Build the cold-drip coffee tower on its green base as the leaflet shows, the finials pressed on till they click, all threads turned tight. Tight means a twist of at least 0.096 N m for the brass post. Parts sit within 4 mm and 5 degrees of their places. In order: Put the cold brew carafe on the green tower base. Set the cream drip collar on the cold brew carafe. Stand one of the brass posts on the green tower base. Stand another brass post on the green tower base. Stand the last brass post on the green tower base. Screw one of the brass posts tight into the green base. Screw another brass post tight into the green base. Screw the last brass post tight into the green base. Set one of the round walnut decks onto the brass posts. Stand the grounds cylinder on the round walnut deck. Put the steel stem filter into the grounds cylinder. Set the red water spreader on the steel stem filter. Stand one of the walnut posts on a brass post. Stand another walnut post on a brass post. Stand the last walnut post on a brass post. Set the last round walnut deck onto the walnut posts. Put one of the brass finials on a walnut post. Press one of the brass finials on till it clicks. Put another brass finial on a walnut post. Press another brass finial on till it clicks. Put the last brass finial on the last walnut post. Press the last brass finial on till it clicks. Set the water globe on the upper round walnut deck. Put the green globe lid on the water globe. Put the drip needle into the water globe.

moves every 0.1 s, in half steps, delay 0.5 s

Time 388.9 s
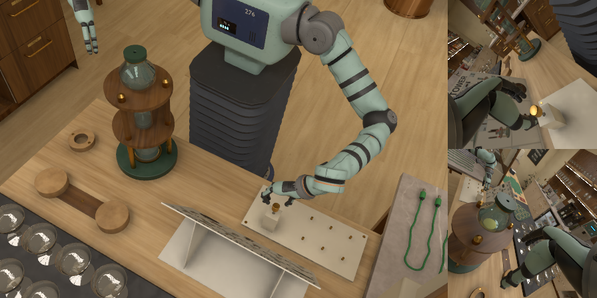C552 R423672468502600500528499404077t512494604i517584606m503584605e408646559 L557740388500600500597500476040t513487604i518435605m504434605e628701433

R441574529
R441576529501502503500
R441578529
R447574528
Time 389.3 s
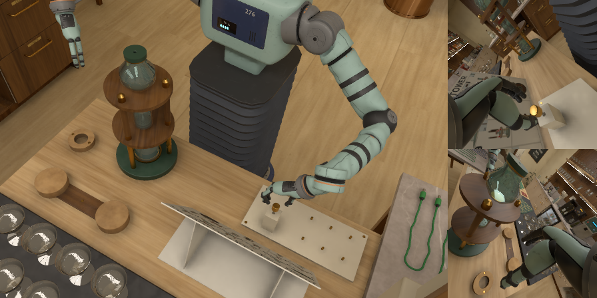C552 R410690475501600500528499404077t512494604i517584606m503584605e411647568 L557740388500600500597500476040t513487604i518435605m504434605e628701433

R461566520
R478552512
R492526505
R501506503
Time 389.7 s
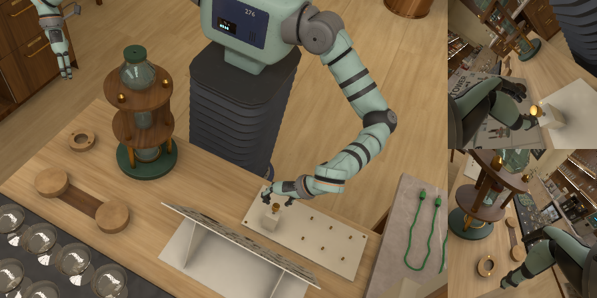C552 R396708481501600500527500404077t512494604i517584606m503584605e411652571 L557740388500600500597500476040t513487604i518435605m504434605e628701433

hold
hold
hold
hold
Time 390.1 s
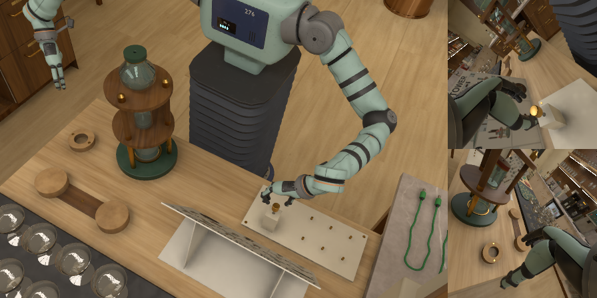C552 R388722485501600500527500404077t512494604i517584606m503584605e410660570 L557740388500600500597500476040t513487604i518435605m504434605e628701433

R503496499
hold
hold
R502496501
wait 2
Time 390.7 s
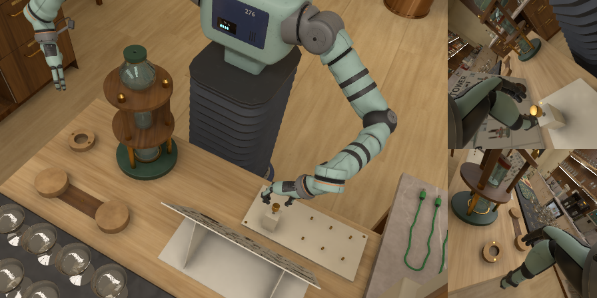C552 R388722485500600500527500404077t512494604i517584606m503584605e410661570 L557740388500600500597500476040t513487604i518435605m504434605e628701433

L502512504500502500500
L502526504
L501530503
L501524503
L502512501
L502502501
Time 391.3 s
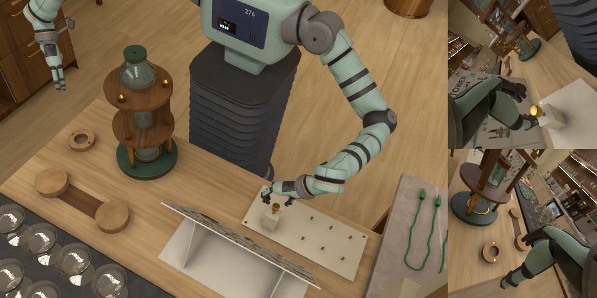C552 R389722485500600500527500404077t512494604i517584606m503584605e410661570 L557740388500600500597500476040t513487604i518435605m504434605e628701433

Le494506501
hold
hold
Lt501492500i500506500m500507500
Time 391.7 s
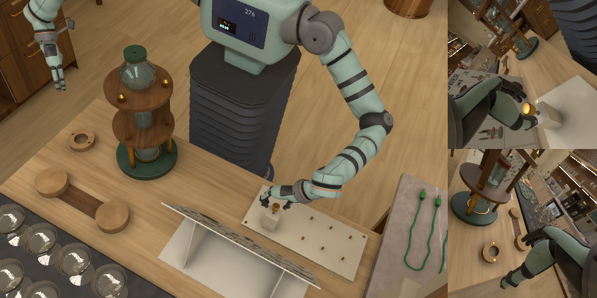C552 R389722485500600500527500404077t512494604i517584606m503584605e410661570 L557746389500600500597500475040t513487604i518435605m504434605e627704435

Lt501489501i501505501m500505502
Lt501489500i501505500m500505501
Lt501492500i500506500m500506500
Li500507499m500507499
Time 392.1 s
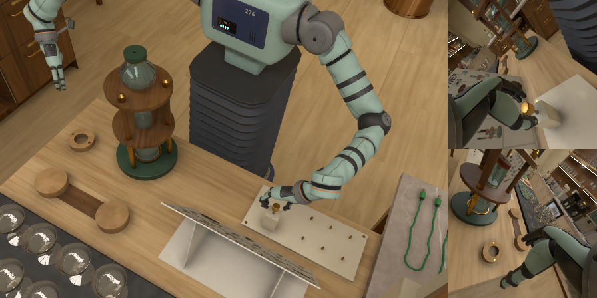C552 R389722485500600500527500404077t512494604i517584606m503584605e410661570 L557747389500600500597500475040t513487604i518435605m504434605e626705435

Li500506500m500507499
Lt500497500i500505500
Lt500495499m500504500
Lt500493498i499504499m500505499
